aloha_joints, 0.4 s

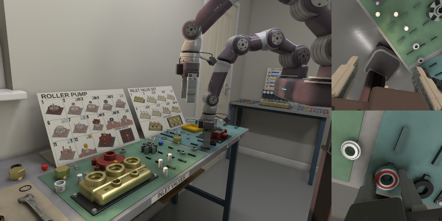R joints -25 64 26 73 1 16 16, 435 -17 27, 0 0 -100, 14 -99 0, 41. L joints 6 35 13 88 0 44 15, 506 238 285, 0 0 -100, 36 -93 0, 94. Torso joints 889. Base. Camera 393 951 378, 25 -95 -20, -96 -27 5
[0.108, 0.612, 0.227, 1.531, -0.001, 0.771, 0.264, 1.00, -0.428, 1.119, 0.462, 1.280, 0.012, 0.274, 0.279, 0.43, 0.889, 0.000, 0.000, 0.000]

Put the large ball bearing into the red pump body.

[0.108, 0.611, 0.227, 1.531, -0.001, 0.770, 0.264, 1.00, -0.427, 0.946, 0.470, 1.403, 0.011, 0.316, 0.280, 0.02, 0.889, 0.000, 0.000, 0.000]
